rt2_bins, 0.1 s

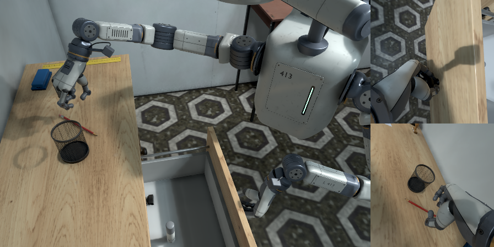R 448 -534 315, 1 0 -100, 100 0 1, 17, tips 17 24 106, 17 70 108, 6 43 74, -10 40 66, -21 39 60. L 349 -25 81, 18 -86 -49, -48 -51 71, 15, tips 18 -29 123, 20 -58 123, 3 -61 125, -12 -56 122, -28 -58 109. Camera 830 117 909, -59 -40 -71, -56 83 0

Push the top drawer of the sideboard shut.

0 124 131 132 128 128 128 209 128 128 128 128 128 128 128 128 128 128 128 128 128 128 128 139 117 128 128 128 128 253 128 128 128 128 128 128 128 128 128 128 128 128 128 128 128
